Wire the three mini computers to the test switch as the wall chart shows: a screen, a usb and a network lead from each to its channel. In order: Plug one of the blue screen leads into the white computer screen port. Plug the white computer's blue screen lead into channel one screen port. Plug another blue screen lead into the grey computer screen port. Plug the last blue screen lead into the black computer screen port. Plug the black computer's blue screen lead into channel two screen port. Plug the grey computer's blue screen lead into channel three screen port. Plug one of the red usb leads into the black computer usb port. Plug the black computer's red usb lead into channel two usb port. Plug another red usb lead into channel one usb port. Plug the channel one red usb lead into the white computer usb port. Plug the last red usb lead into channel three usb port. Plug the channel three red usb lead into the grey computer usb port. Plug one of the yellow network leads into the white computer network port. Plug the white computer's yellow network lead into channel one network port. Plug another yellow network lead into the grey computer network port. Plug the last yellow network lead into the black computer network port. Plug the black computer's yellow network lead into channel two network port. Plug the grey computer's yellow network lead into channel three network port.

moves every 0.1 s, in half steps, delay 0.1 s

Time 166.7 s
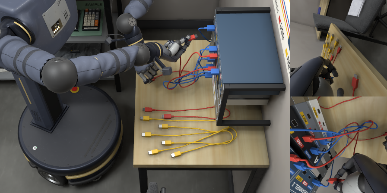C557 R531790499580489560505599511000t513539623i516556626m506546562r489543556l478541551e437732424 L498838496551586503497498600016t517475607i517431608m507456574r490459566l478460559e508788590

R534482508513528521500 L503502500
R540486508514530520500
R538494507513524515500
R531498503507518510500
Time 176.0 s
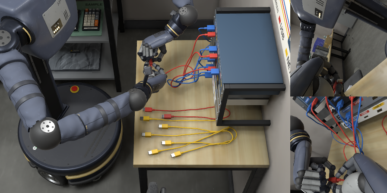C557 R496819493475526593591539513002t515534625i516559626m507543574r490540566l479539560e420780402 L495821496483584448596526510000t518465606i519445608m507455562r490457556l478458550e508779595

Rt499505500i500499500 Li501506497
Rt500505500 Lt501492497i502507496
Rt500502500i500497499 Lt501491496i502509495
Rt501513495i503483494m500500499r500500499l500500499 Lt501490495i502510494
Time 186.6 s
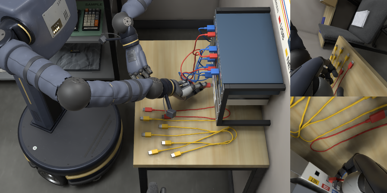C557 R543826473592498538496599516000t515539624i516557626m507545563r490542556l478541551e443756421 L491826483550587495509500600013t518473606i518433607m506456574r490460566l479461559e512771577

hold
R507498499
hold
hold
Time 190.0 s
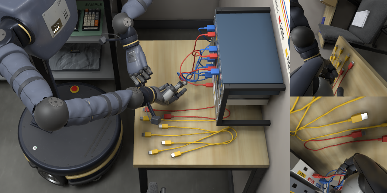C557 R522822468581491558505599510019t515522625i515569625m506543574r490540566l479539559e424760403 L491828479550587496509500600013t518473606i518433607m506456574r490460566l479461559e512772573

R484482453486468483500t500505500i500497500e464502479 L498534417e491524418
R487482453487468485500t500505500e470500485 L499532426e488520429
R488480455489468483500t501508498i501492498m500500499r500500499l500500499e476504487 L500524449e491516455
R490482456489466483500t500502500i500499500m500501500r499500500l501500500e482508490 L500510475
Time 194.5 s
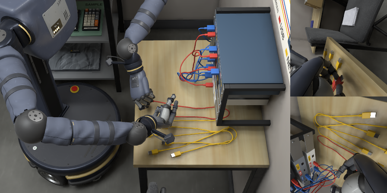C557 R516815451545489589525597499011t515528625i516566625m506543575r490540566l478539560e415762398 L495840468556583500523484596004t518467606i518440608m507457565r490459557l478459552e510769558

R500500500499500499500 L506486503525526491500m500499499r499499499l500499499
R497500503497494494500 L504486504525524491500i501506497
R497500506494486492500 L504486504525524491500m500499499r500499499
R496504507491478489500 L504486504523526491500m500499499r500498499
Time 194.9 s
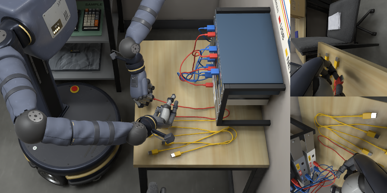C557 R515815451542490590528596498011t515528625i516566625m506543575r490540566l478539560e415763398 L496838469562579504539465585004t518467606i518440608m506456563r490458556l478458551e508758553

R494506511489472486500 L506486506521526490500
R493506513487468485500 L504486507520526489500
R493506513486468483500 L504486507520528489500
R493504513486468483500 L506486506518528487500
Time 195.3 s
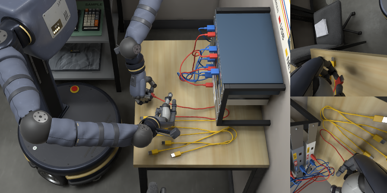C557 R513816453521494598538592497011t515528625i516566625m506543575r490540566l478539560e419766400 L498834470569573503551449569004t518467606i518440608m506455563r490457556l478458551e506752550

R492506514487468485500e526500514 L506486506515528487500e491472492
R493504513487468485500 L504488507514530489500
R494504514486468483500 L506488508513530487500
R493506516486470483500 L504488510511532486500
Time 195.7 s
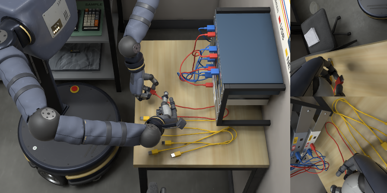C557 R511818456497503600549587498011t515528625i516566625m506543575r490540566l478539560e425767403 L499831471575566495559437551004t518467606i518440608m506455563r490457556l478458551e505747549

R493504516489470483500 L506486508508532486500
R492504514489468483500 L506486508508532486500e503494514
R493504516486468483500 L506486508508532486500e507504518
R494504517486468483500 L506488508508532486500e506500517
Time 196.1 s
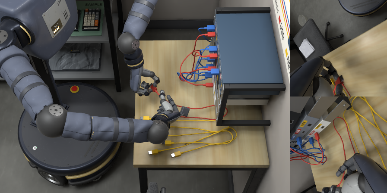C557 R508820459475515596560580503011t515528625i516566625m506543575r490540566l478539560e430767407 L500828472579558481561427531004t518467606i518440608m506455563r490457556l478458551e505746552

R493504516487470485500 L507488510508530486500
R493504513490476487500 L504488507507526490500
R494502509493482490500 L501492504504518493500
L501496501503508494500
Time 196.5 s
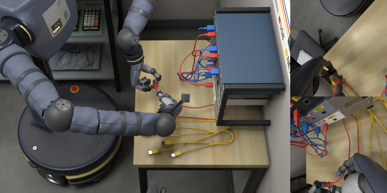C557 R506821462458527586567573510011t515528625i516566625m506543575r490540566l478539560e433767410 L502825474578552466559421514004t518467606i518440608m506455563r490457556l478458551e506744554

R499500501499498499500 L501498501501502499500
L500500500
L500500500500500500500
R499500501
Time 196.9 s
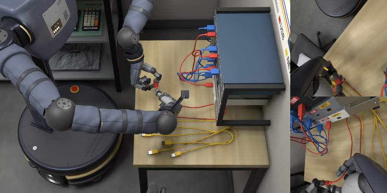C557 R506821462457528586568573510011t515528625i516566625m506543575r490540566l478539560e433766410 L502825474578552466559420512004t518467606i518440608m506455563r490457556l478458551e505743554

R493502513500498497500
R489506526501498496500
R483508534503498494500
R480508537t500505500i500496500
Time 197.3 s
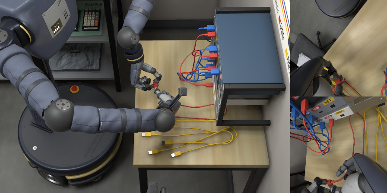C557 R504822467457528586569571512011t515528625i516566625m506543575r490540566l478539560e432767409 L502825474578552466559420512005t518467606i518440608m506455563r490457556l478458551e505743554

R483508534500500497500t500506500i500495500e493492496
R489506526t500506500i500495500
R493504513t500505500i500495500
Rt500505500i501495500
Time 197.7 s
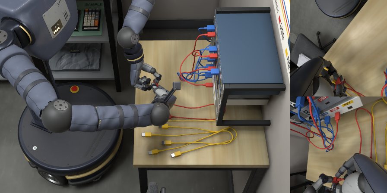C557 R501823472457529586570570512003t515534625i516561626m506543574r490540566l478539560e431766408 L502825474578552466559420512005t518467606i518440608m506455563r490457556l478458551e505744554

R499502501503500500500t499505500i500496500 Lt500495498i502507496
Rt500505500i500500499 Lt500494497i502508495
Rt500503499i500498499 Lt500492497i502509495
R499500501501502501500t501514495i502484495m500500498r500500499l501500499 Lt500491496i501510494
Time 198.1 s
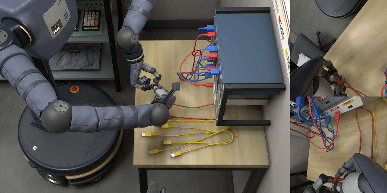C557 R501824472457528586570570513000t515538625i516560626m506543574r490540566l478539560e431766408 L502825474578552466559420512004t518467606i519440608m506455563r490457556l478458551e505744554

Rt503526488i505472488m500500497r500500497l501500497 Lt500492497i501509495
Rt505534482i508464481m500500497 Lt500496498i501506497
Ri507465481m500500497r500500497 Lt500498499i501502499
Rm500500497r500500497l501501497 L500500500499502499500t500501500i501499500
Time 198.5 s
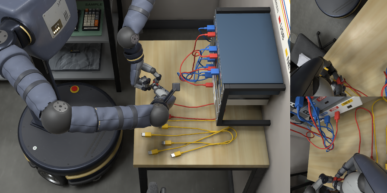C557 R501824472458527586570570512000t515540624i516557626m506544571r490540563l479539557e431767408 L502825474578552466559420512005t518467606i519440607m506455563r490457556l478458551e505744554

Rm500500497 L501500501t500502500i500498500
Rm500500497r500500497 Lt500504501i500497500
R500498500m500500497r500500497l500500498 Lt500505500i500496500
L497500500499502501500t500506500i499494500m500501505r500502504l500502504
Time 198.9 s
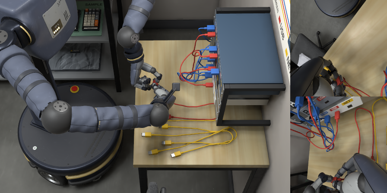C557 R501824472458527586570570513000t515540624i516557626m506544568r490540560l479540554e431767408 L502825474578551465558420512010t518471606i519436607m506455563r490457556l478458551e505744555

Rm500500497r500501497l500500498 L487492504m500502507r500501503l500501503
L476484510500500500500m500501508r500502507l501502506
L465476516501498499500i499499500m500500506r500501504l501500503
Rm500501497r499501499l500501499 L459474519m500500505r500500504l500500503
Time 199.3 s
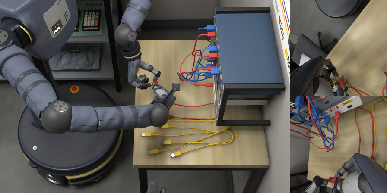C557 R501824472458527586570570513000t515540624i516557626m506544565r491541557l479540552e431767408 L497822476578551464558420512016t518475606i518432608m506456571r490459562l479460556e505741555

L466478514501498501500t499500500r500500502l500500502
L479484510r500500502
Rr500501499l500501499 L490492504r500500502
L496498501r500500502l501500501
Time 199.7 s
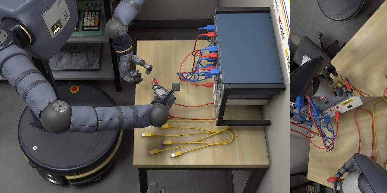C557 R501824472458527586570570513000t515540624i516557626m506545563r490542557l478541552e431767408 L492819478578552465559420512016t517475606i517432607m506457574r490459564l478460558e504739556

Lr500501501
Lr500501501
Ll500501501
hold
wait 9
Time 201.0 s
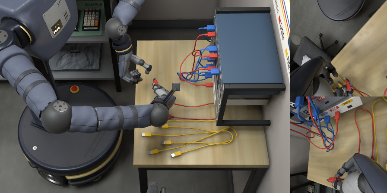C557 R501824472458527586570570513000t515540624i516557626m506545563r490542556l478542551e431767408 L492819478578552465559420512016t517475606i517432607m506457574r490460566l479461560e504739556

hold
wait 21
R503496497506508500500
R507490493510514501500
R511484489516522501500 L500500500
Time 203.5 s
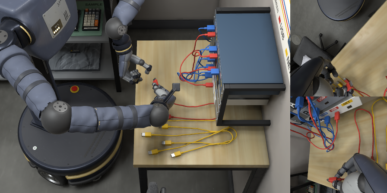C557 R502822472462524589570570511000t515540624i516557626m506545563r490542556l478542551e429767406 L492819478578552465559420512016t517475606i517432607m506457574r490460566l479461560e504739556

R514480486518528501500
R515480484523532503500
R514478486523532503500
R514480486523532503500
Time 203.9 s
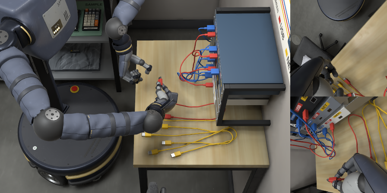C557 R506818469480511597571570507000t515540624i516557626m506545563r490542556l478542551e422771402 L492819478578552465559420512016t517475606i517432607m506457574r490460566l479461560e504739556

R515478487521532501500e473512485 L500500500
R515480487523530503500e472514486 L503502497497494503500
R515478487523530503500e473514487 L506506491492486506500
R515480487521532504500 L511512486486478511500
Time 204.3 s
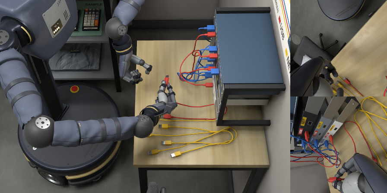C557 R510813466506492600571570501000t515540624i516557626m506545563r490542556l478542551e416774399 L493819477579553468560422517016t517475606i517432607m506457574r490460566l479461560e504740555

R517478489521532504500 L514514480483474514500
R515480490520530508500 L515516479482472516500
R515478490520528511500 L515516479482470516500
R517476489518526513500 L517516480482470516500e509526503
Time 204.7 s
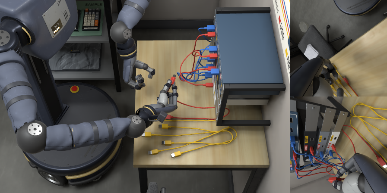C557 R514808464526480595567574497000t515540624i516557626m506545563r490542556l478542551e411776397 L496823474578557476562431537016t517475606i517432607m506457574r490460566l479461560e507746556

R515476490517526517500 L517514480480470514500
R515474490516526518500 L517514480480472514500
R515476490516524521500 L517514480480472514500
R517476489516522524500 L517514480482470516500
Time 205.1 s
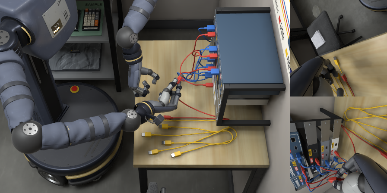C557 R519803461546473585557582495000t515540624i516557626m506545563r490542556l478542551e410771396 L499826469576563485559444559016t517475606i517432607m506457574r490460566l479461560e508753556

R518474490516520527500 L517516480482470516500
R517474491516518530500 L517516480480472514500
R517474491516518530500 L517514480480472514500
R517472491514520528500 L517514480480470514500
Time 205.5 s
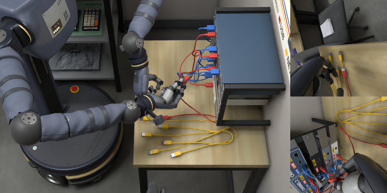C557 R523797458563475573538592498000t515540624i516557626m506545563r490542556l478542551e413757398 L503830465571570492549460578016t517475606i517432607m506457574r490460566l479461560e509761557

R518472490513520530500 L517516480482470516500
R518472490514520531500 L517514480482472516500
R520472491516520530500 L518514481480472514500
R523474491514520528500 L517514483480470514500e500532503
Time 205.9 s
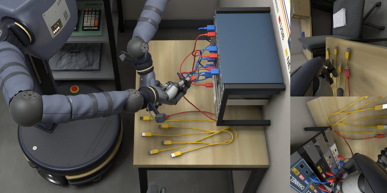C557 R528792455578483560517598505000t515540624i516557626m506545563r490542556l478542551e417739405 L506833461563578496533477591016t517475606i517432607m506457574r490460566l479461560e510769557

R527476493514520528500 L518516481482470516500
R532482496514524525500 L517516480482472516500
R540490500513526521500e537452565 L515516481482472513500
R538494501510522515500 L514510486485476510500
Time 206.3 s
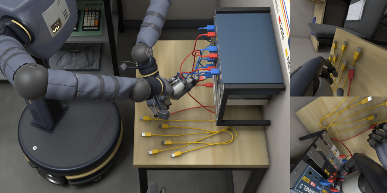C557 R534788453589494545500599514000t515540624i516557626m506545563r490542556l478542551e425725417 L510837457554584499514493599016t517475606i517432607m506457574r490460566l479461560e509777556

R531496503507518510500 L510508490489484509500
R516498501504510504500 L504504493493492504500
L500502497
R499500499
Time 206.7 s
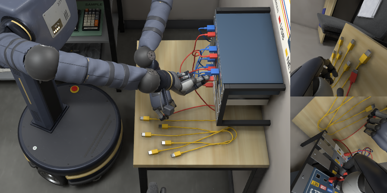C557 R540788453594498535495598519000t515540624i516557626m506545563r490542556l478542551e428723423 L511839455550587498503501600016t517475606i517432607m506457574r490460566l479461560e509780556

R500500500500500500500
hold
hold
R506498500494500500500
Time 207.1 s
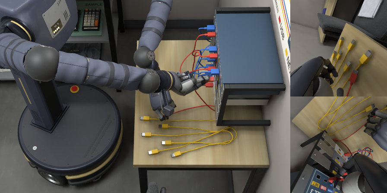C557 R540788453594498535495598519000t515540624i516557626m506545563r490542556l478542551e428723423 L511839455550586498504501600016t517475606i517432607m506457574r490460566l479461560e509780556

R510498499490498499500
R514500500490498499500
R514502500
R513500498
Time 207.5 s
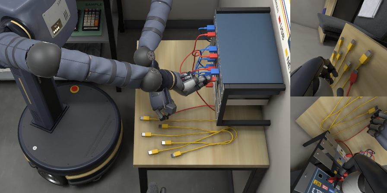C557 R542788453593499536495599514000t515540624i516557626m506545563r490542556l478542551e431722426 L511838455550586498504500600016t517475606i517432607m506457574r490460566l479461560e509780556

R511500497
hold
hold
hold
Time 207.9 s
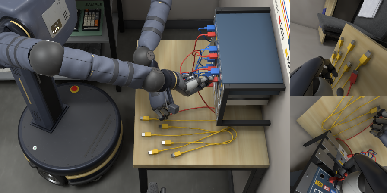C557 R543788453593500536495599514000t515540624i516557626m506545563r490542556l478542551e431723426 L511838455550586498504500600016t517475606i517432607m506457574r490460566l479461560e509780556

R510496499504502499500
R513496498507502499500
R518496498506500500500
R524496496e510514499
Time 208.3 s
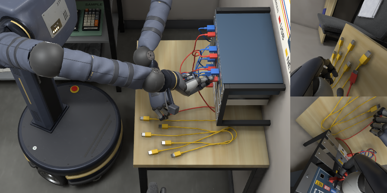C557 R544788453593498536495598517000t515540624i516557626m506545563r490542556l478542551e432724425 L511838455550586498504500600016t517475606i517432607m506457574r490460566l479461560e509780556

R527496496
R528496497
R524498498
hold
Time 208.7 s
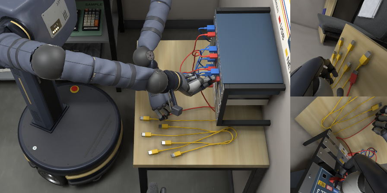C557 R545787453593499537494598517000t513541624i516558626m506545563r490542556l478542551e433726425 L511838455550586498504500600016t517475606i517432607m506457574r490460566l479461560e509780556

hold
hold
R513498498 L503506500501494501500t500499500i500501500
R506498500 L500508500501488501500t501496499i501504499m500500498r500500498l500499498
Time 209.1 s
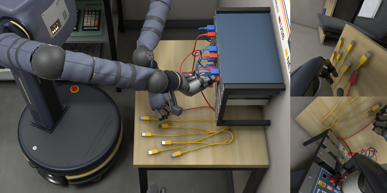C557 R545787453593499537495598517000t513541624i516558626m506545563r490542556l478542551e433726425 L511838455550586499502500600015t517475606i517432607m506457574r490460566l479461560e509780556

R501498501 L494512497499480501500t500499500i500501500m499500500r500499500l501500500
R496498501t506532483i507466481r500501500 L490516499499472501500m500500501r500500501e490514473
Rt503520491i504477489m500500502r500500501l500499501 L486516500501468501500r500500501l500500501
R499496501501502499500t501496499i500499497m500499506r500499503l501498505 L486514500501470501500
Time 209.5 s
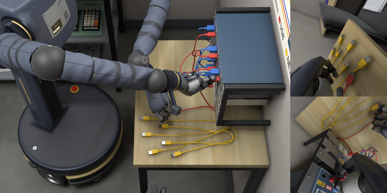C557 R545788453593498536495598517000t514540624i516557626m506545563r490543556l478541551e432725424 L509841456548587508483500599014t517473606i517433607m506457574r490460566l479461560e507783551

Rt501480500i499516499m500497508r500498508 L484516499500474500500
R499498501500502500500t501477501i499519500m500499509r500499505l500499504 L489518500500478500500
Rt500479501i499519501m500500507 L494522500500486500500
R497500500t500492500i500507500m500501506r500500502l500500502 L496520501
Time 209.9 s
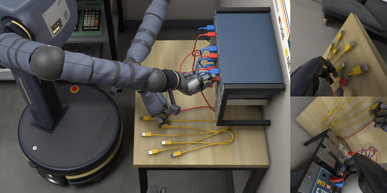C557 R545787453594498535496598517025t515519625i515575625m506543573r490541562l478539556e431725424 L506845455546587516468500595014t517474606i517433607m506457575r490460566l478461560e504787546

R486502494496496496500m500501505 L499514510t500498499i500503499m500500499r500500499l501500499
R469502489491490492500t500501500i500498500 L495508520t500500501i500500501m500499500r499500500l501500500
R456502482489486486500m500500501r500500502l500500502 L490504524t500498500i500502500m500500499r500500499
R452500481486486483500m500500498 L490502521t500500501i500499501m500500501r500500501
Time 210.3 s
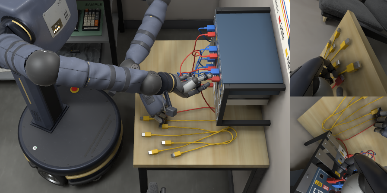C557 R537787450591494542502599511027t515518624i515576625m506544577r490541565l478539558e426727417 L505848459546587516468500595012t517472606i517434608m506456574r490460566l479461559e505789548

R467502488490492487500 L496504510
Rm500500498l501500501 L501506499
L503506494
L501506499t501496500i501505500
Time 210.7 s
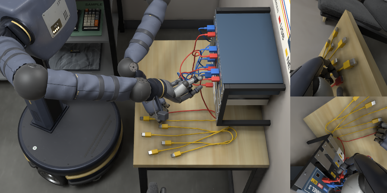C557 R535787449589491544506600508027t515518624i515576625m506544575r490541566l479539560e421729412 L505849459546587516468500595013t517473607i517433608m506457575r490460566l479461560e504790549

L500504500t501495500m500500499
Li500506500
L500500500501500499500i500506500
Li501506500
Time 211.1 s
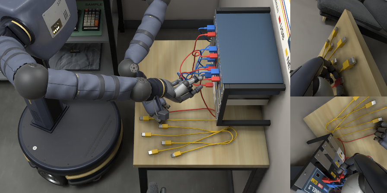C557 R535787449589491544506600508027t515518624i515576625m506544575r490541566l479539560e422729412 L505849459546587516468500595006t518468607i518439609m507457574r490460566l479461560e504790549

L501500501500500497500t500500499i501504498r500500499
L499502501t501493496i502509495m500500498r500500497l500500498
L499502501t501487493i503514491m500500497
R499500499497500497500t500504500i500496500 L500500500501500499500t501486493m500500497r500500497l501500497
